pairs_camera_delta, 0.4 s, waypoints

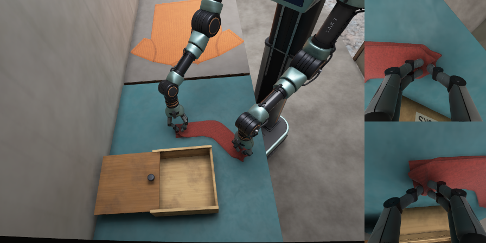R -13 33 1133, 21 75 63, 98 -17 -12, 8, tips 0 -13 146, 12 12 147, -12 12 147. L 274 131 1033, 13 51 85, 58 65 -49, 6, tips 0 12 146, 12 -12 147, -12 -12 146. Base. Camera 1013, -13 -52 -85

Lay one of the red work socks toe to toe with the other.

R: position x=-8 y=-11 z=-16 rotation rx=-0.3 ry=+0.3 rz=-0.1 grip=+34 thumb thumb_x=+0 thumb_y=-17 thumb_z=+0 index index_x=+0 index_y=+17 index_z=+0 middle middle_x=+0 middle_y=+17 middle_z=+0 | L: position x=+2 y=-7 z=-20 grip=+36 thumb thumb_x=+0 thumb_y=+19 thumb_z=+0 index index_x=+0 index_y=-18 index_z=+0 middle middle_x=+0 middle_y=-17 middle_z=+0 | base forward=+0 left=+0 turn_left=+0.0
